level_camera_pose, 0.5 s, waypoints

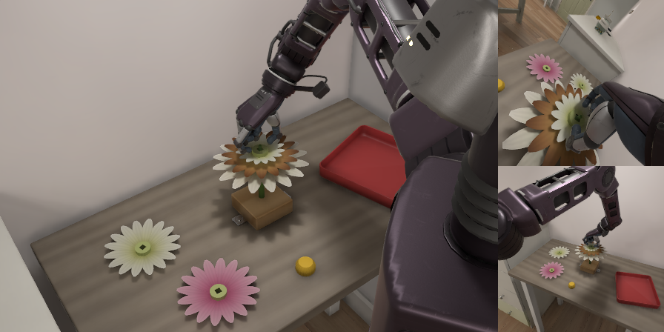R -6 661 841, 0 100 0, -86 0 -51, 21, tips 13 16 90, 14 63 92, 5 37 63, -8 34 56, -18 33 50. Base. Camera 819, -2 64 77, 100 4 0
R498665460500600500414500449021t500500500i500500500m500500500r500500500l500500500 B500500500

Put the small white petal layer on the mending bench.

R498667460500600500414500449018t500503500i500496500r500500501l500501500
